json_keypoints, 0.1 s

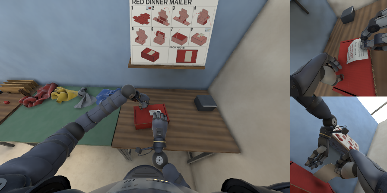R 423 -60 1042, 91 -7 -40, 40 4 91, 0, tips 16 42 124, 22 53 125, 4 54 125, -13 49 121, -28 51 109. L 513 17 991, -6 8 -99, -68 73 10, 15, tips 15 -32 125, 21 -62 125, 4 -62 125, -13 -62 122, -28 -64 109. Base. Head 1 49. Camera 127 1 1545, 66 1 -75, 1 -100 0
{"right": {"points": [313.5, -51.6, 1090.5, 419.1, -60.2, 1033.1, 427.2, -59.4, 1051.4], "thumb": [15.7, 42.0, 123.9], "index": [21.6, 52.8, 125.0], "middle": [3.9, 53.9, 124.9], "ring": [-12.6, 48.6, 120.8], "little": [-27.9, 50.7, 109.2]}, "left": {"points": [520.5, 7.5, 1110.5, 500.8, 29.8, 992.9, 524.6, 4.0, 989.4], "thumb": [14.6, -31.5, 124.7], "index": [21.0, -62.0, 125.0], "middle": [4.0, -61.6, 124.8], "ring": [-12.7, -62.1, 121.9], "little": [-27.7, -64.5, 109.3]}, "base": [0.0, 0.0, 0.000], "head": [0.012, 0.850]}

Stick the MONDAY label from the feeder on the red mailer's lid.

{"right": {"points": [338.7, -48.2, 1099.3, 444.3, -56.1, 1041.9, 452.4, -55.2, 1060.2], "thumb": [16.4, 51.7, 120.1], "index": [20.8, 46.1, 122.4], "middle": [4.4, 50.3, 123.0], "ring": [-12.5, 49.2, 121.5], "little": [-27.8, 51.1, 109.2]}, "left": {"points": [516.2, 28.8, 1112.4, 495.8, 51.1, 994.9, 519.8, 25.2, 991.2], "thumb": [14.9, -31.7, 124.2], "index": [21.0, -62.1, 125.0], "middle": [4.0, -61.6, 124.7], "ring": [-12.7, -62.0, 121.9], "little": [-27.6, -64.7, 109.3]}, "head": [0.009, 0.850]}
